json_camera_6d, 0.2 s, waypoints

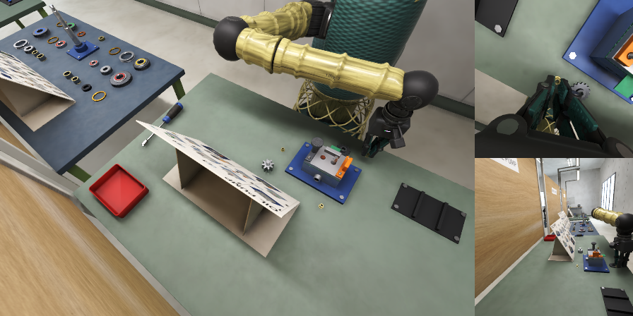R 416 -33 706, 7 52 85, -93 -27 25, 9. Base. Camera 674, -8 -52 -85
{"arm": {"position": [0.416, -0.033, 0.706], "rotation": [-0.358, 0.810, -0.465, -0.931, -0.270, 0.246], "gripper": 0.009}, "base": [0.000, 0.000, 0.000]}

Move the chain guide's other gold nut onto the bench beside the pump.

{"arm": {"position": [0.422, -0.017, 0.734], "rotation": [-0.359, 0.811, -0.463, -0.930, -0.268, 0.252], "gripper": 0.000}, "base": [0.000, 0.000, 0.000]}
